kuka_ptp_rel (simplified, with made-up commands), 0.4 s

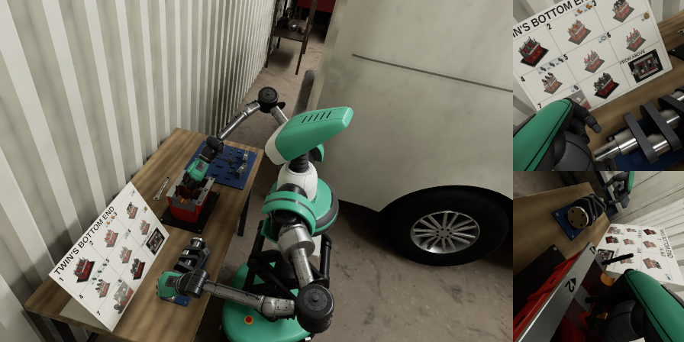R joints -51 138 50 116 106 -22 -36, 480 -37 128, 39 1 -92, -1 100 1, 0, tips 15 38 124, 17 51 126, 7 44 74, -10 40 66, -21 39 60. L joints 91 119 -95 126 98 -40 5, 358 415 96, 0 -25 -97, -100 1 0, 25, tips 15 -19 125, 15 -74 125, 7 -43 74, -10 -40 66, -21 -39 59. Torso joints 231. Base. Camera 96 935 1112, 9 -77 -63, -96 -23 14

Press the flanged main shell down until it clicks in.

R: PTP_REL {A1 -0.51, A2 0.68, A3 -0.43, A4 -0.51, A5 -0.55, A6 0.49, A7 0.32}
R: SET_thumb({thumb_x 0.7, thumb_y 4.2, thumb_z -2.3})
R: SET_index({index_x 1.4, index_y -8.2, index_z -3.3})
R: SET_middle({middle_x 0.0, middle_y 0.4, middle_z -2.9})
R: SET_ring({ring_x 0.0, ring_y 0.0, ring_z -3.1})
R: SET_little({little_x -0.4, little_y -0.1, little_z -2.1})
L: PTP_REL {A1 0.00, A2 -0.18, A3 0.09, A4 -0.09, A5 -0.06, A6 -0.08, A7 0.15}
L: GRIP(24.7)
